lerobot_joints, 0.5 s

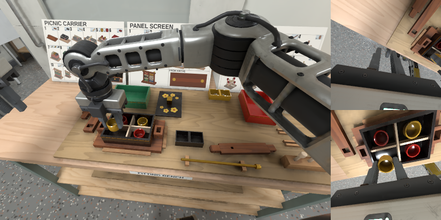R joints 95 -5 -99 76 -82 82 -84, 414 100 105, 0 0 -100, -27 -96 0, 36. L joints 103 64 -92 99 -83 99 -144, 439 330 194, -1 0 -100, 0 -100 0, 24. Torso joints 372. Base. Head -10 46. Camera 119 -14 446, 68 -12 -72, -17 -98 0
{"right_j1.pos": 95.3, "right_j2.pos": -4.7, "right_j3.pos": -98.8, "right_j4.pos": 75.9, "right_j5.pos": -82.4, "right_j6.pos": 82.3, "right_j7.pos": -84.3, "right_grip.pos": 33, "left_j1.pos": 102.8, "left_j2.pos": 63.5, "left_j3.pos": -92.1, "left_j4.pos": 98.5, "left_j5.pos": -82.5, "left_j6.pos": 98.5, "left_j7.pos": -144.5, "left_grip.pos": 22, "t1.pos": 372.1, "forward.pos": 0.0, "left.pos": 0.0, "turn_left.pos": 0.0, "pan.pos": -10.0, "tilt.pos": 46.0}

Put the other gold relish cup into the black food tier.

{"right_j1.pos": 91.7, "right_j2.pos": -5.1, "right_j3.pos": -101.6, "right_j4.pos": 75.1, "right_j5.pos": -85.1, "right_j6.pos": 79.1, "right_j7.pos": -84.5, "right_grip.pos": 30, "left_j1.pos": 102.7, "left_j2.pos": 63.5, "left_j3.pos": -92.1, "left_j4.pos": 98.5, "left_j5.pos": -82.5, "left_j6.pos": 98.5, "left_j7.pos": -144.5, "left_grip.pos": 22, "t1.pos": 372.1, "forward.pos": 0.0, "left.pos": 0.0, "turn_left.pos": 0.0, "pan.pos": -10.1, "tilt.pos": 46.0}
